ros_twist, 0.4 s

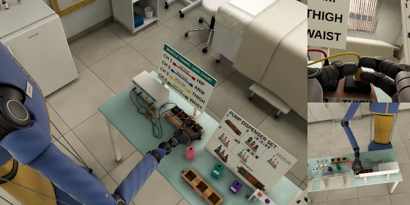R 949 -199 903, 96 26 -4, 26 -96 8, 2, tips 0 -13 159, 15 10 159, -15 13 160. Base. Camera 344 -920 2337, 24 55 -80, 92 -39 0

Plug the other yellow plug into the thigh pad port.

twist: {linear: {x: -0.001, y: -0.001, z: 0.001}, angular: {x: 0.00, y: 0.00, z: 0.00}}
gripper: {position: 0.047}
thumb: {thumb_x: 0.000, thumb_y: -0.064, thumb_z: 0.013}
index: {index_x: 0.000, index_y: 0.052, index_z: 0.009}
middle: {middle_x: 0.000, middle_y: 0.055, middle_z: 0.008}
cmd_vel: {linear: {x: 0.000, y: 0.000}, angular: {z: 0.000}}
